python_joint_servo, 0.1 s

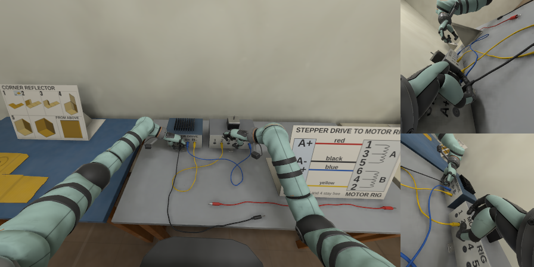R joints 28 17 -7 100 75 -86 -4, 523 -114 117, 19 23 -96, 59 75 30, 14, tips 14 21 91, 14 58 92, 5 37 62. L joints 50 27 -32 49 125 -86 -59, 549 121 35, 0 -30 -95, -2 95 -30, 2, tips 15 -28 90, 16 -47 91, 5 -37 53. Torso joints 317. Base. Camera 106 3 599, 70 3 -71, 4 -100 0
right.servo_j([0.496, 0.304, -0.120, 1.737, 1.305, -1.498, -0.063])
right.gripper.move(0.014)
right.move_thumb(0.014, 0.021, 0.091)
right.move_index(0.014, 0.058, 0.092)
right.move_middle(0.005, 0.037, 0.062)
left.servo_j([0.877, 0.474, -0.551, 0.858, 2.180, -1.507, -1.028])
left.gripper.move(0.002)
left.move_thumb(0.015, -0.028, 0.090)
left.move_index(0.016, -0.047, 0.091)
left.move_middle(0.005, -0.037, 0.053)
torso.move(0.317)
base.move(0.000, 0.000, 0.000)

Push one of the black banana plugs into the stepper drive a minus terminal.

right.servo_j([0.496, 0.304, -0.120, 1.735, 1.305, -1.498, -0.064])
right.move_middle(0.005, 0.036, 0.062)
left.servo_j([0.874, 0.474, -0.548, 0.867, 2.170, -1.495, -1.039])
left.gripper.move(0.000)
left.move_thumb(0.017, -0.038, 0.086)
left.move_index(0.018, -0.036, 0.085)
left.move_middle(0.005, -0.038, 0.053)
